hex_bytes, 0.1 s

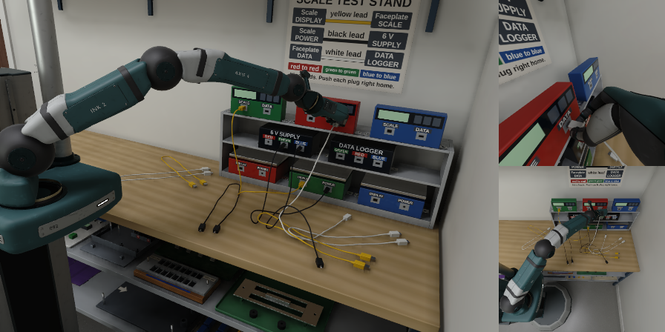R 291 286 1120, 28 63 73, 93 3 -38, 3, tips 15 34 124, 16 59 126, 6 45 63. Base. Camera 584, 2 37 93, 100 -5 0

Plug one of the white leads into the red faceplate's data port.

8027FD8067EC88782BFFF800800800800800800800800800800800800
